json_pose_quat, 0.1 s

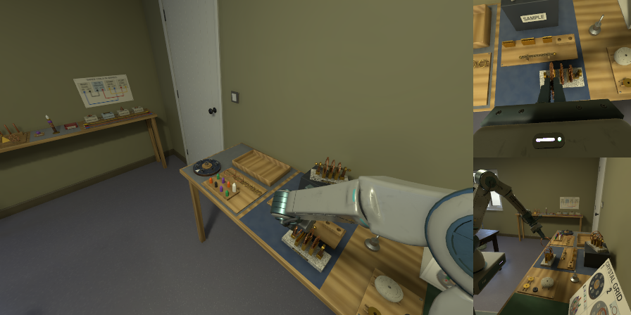R 472 291 191, 61 -10 -79, -17 -99 -1, 6. Base. Camera -7 206 728, 67 53 -53, 62 -78 0
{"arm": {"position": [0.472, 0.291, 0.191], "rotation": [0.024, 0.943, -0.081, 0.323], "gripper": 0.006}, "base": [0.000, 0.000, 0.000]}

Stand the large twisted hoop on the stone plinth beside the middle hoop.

{"arm": {"position": [0.490, 0.288, 0.178], "rotation": [0.023, 0.943, -0.080, 0.322], "gripper": 0.000}}
